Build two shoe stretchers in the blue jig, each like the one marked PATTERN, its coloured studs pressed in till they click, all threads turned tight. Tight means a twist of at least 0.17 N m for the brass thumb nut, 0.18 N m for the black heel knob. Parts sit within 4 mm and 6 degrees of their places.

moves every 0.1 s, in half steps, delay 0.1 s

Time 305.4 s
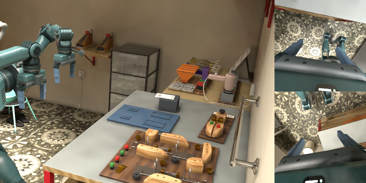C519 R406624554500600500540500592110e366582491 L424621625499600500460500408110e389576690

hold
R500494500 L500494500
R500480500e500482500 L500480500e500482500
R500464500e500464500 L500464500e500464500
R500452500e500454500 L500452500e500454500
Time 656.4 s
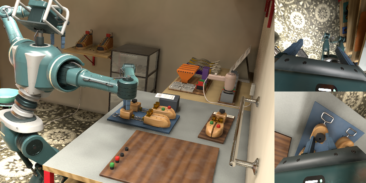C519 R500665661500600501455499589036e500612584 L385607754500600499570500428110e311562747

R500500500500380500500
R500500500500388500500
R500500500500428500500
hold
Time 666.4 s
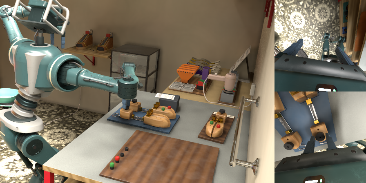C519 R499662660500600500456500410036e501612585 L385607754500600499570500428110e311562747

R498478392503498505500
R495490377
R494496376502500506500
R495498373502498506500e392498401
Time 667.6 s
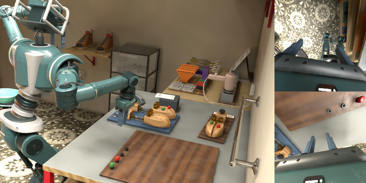C519 R497657587490599505459501409036e441609541 L385607754500600499570500428110e311562747

R497504376500498504500e453494497
R494514376502498506500e468502499
R494530390
R497544417499498503500
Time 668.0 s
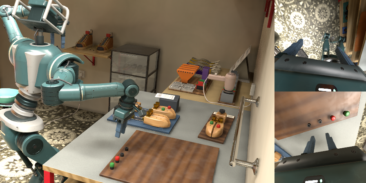C519 R496658560486599507460501408036e430607540 L385607754500600499570500428110e311561747

R498550444499498503500
R502544473
R501530490
R501514497
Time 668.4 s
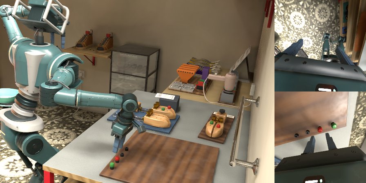C519 R495667547484598507460500408036e429608540 L385607754500600499570500428110e311562747

R500504500
hold
hold
hold
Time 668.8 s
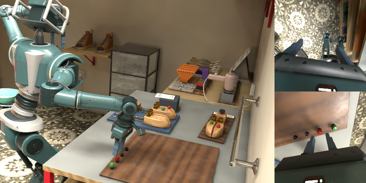C519 R495669547484598507460500408036e429608540 L385607754500600499570500428110e311561747

R503516501500498500494
R503534501
R500536500
R500530500
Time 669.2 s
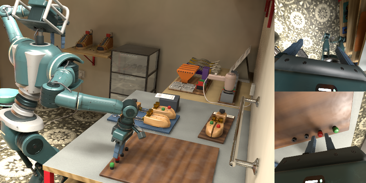C519 R496674547484598507461500408030e430609540 L385607754500600499570500428110e311561747

R500518500
hold
hold
hold
R500498500500500500478
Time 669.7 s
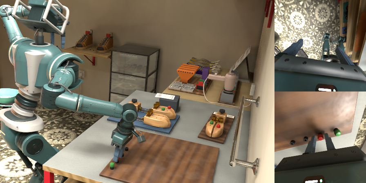C519 R496677547484598507461500408030e430610540 L385607754500600499570500428110e311561747

hold
hold
hold
hold
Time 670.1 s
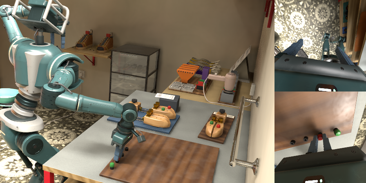C519 R496676547484598507461500408017e430610540 L385607754500600499570500428110e311561747

hold
R500488500
R501466502e497494499
R510444520e506492498
R527432549e524488501 Le500500500
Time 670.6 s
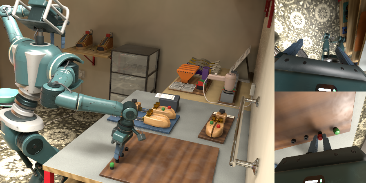C519 R496673547484598507461500408017e430609540 L385607754500600499570500428110e311561747

R542440577e552488503
R552462597500498500500e568496506
R559482607e580500511
R561494611e590500519
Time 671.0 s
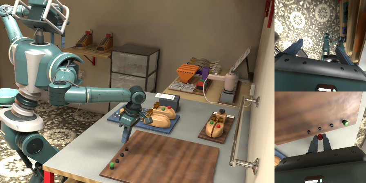C519 R504661562484599506462500408017e439607540 L385607754500600499570500428110e311561747

R561498611502498499500e597502526
R559502612e597506533
R559500612e598504542
R561502611500498500500
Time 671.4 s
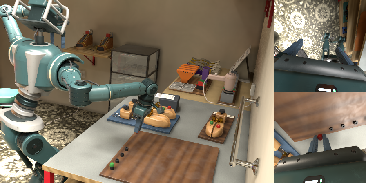C519 R516660585484598507463500407017e459608545 L385607754500600499570500428110e311561747

R561500611
R559500612502498499500
R558500610
R558500610
